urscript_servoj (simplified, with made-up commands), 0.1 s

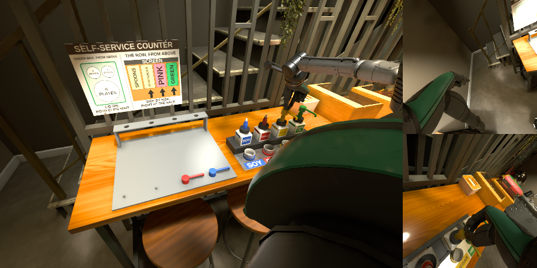R joints 39 106 -54 75 70 -65 75, 278 -790 182, 1 0 -100, -3 -100 0, 0, tips 16 44 123, 23 53 125, 6 53 124, -10 42 58, -22 41 52. L joints 23 118 24 99 118 -92 19, 325 377 537, 0 0 -100, -100 0 0, 96, tips 15 12 123, 21 -106 124, 4 -106 125, -13 -107 122, -28 -104 102. Torso joints 399. Base. Head -45 36. Camera 66 -60 523, 57 -57 -59, -71 -71 1
right: servoj([0.6795, 1.8475, -0.9458, 1.3108, 1.2170, -1.1352, 1.3128])
right: rq_move(255)
right: set_thumb([0.016, 0.044, 0.123])
right: set_index([0.023, 0.053, 0.125])
right: set_middle([0.006, 0.053, 0.124])
right: set_ring([-0.010, 0.042, 0.058])
right: set_little([-0.022, 0.041, 0.052])
left: servoj([0.3927, 2.0549, 0.4233, 1.7320, 2.0521, -1.6116, 0.3360])
left: rq_move(0)
left: set_thumb([0.015, 0.012, 0.123])
left: set_index([0.021, -0.106, 0.124])
left: set_middle([0.004, -0.106, 0.125])
left: set_ring([-0.013, -0.107, 0.122])
left: set_little([-0.028, -0.104, 0.102])
set_torso([0.399])
set_base([0.000, 0.000, 0.0000])
set_head([-0.7848, 0.6267])

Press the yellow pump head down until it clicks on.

right: servoj([0.6822, 1.8510, -0.9346, 1.3160, 1.2216, -1.1532, 1.3029])
right: rq_move(245)
right: set_thumb([0.016, 0.037, 0.124])
right: set_index([0.024, 0.057, 0.125])
right: set_middle([0.006, 0.057, 0.125])
right: set_ring([-0.010, 0.041, 0.064])
right: set_little([-0.021, 0.039, 0.057])
left: servoj([0.3939, 2.0533, 0.4224, 1.7305, 2.0511, -1.6129, 0.3341])
set_base([0.000, 0.000, 0.0001])
